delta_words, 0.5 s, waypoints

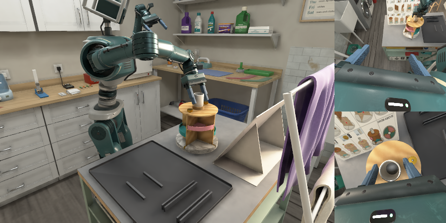R 148 297 875, 29 87 -40, -80 -1 -60, 68. L -57 -6 1417, 60 63 -50, -77 26 -59, 110. Base. Camera 532, 0 37 93, 100 1 0

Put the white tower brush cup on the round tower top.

R left 5 up 14 away 6 open 4 L right 0 B500500500
